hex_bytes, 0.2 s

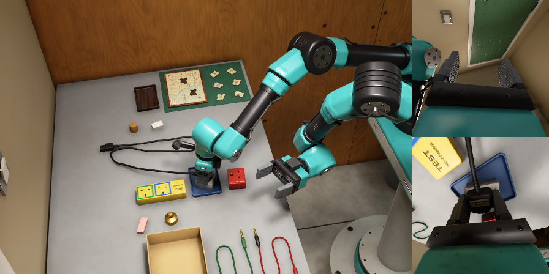R -69 1334 1094, -12 99 3, 18 0 98, 46. L 124 1203 946, -82 -17 -54, 55 0 -83, 78. Camera 1386, -3 73 68, 100 5 0

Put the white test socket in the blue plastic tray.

8008008008047F98013BD8008008008008008002C3
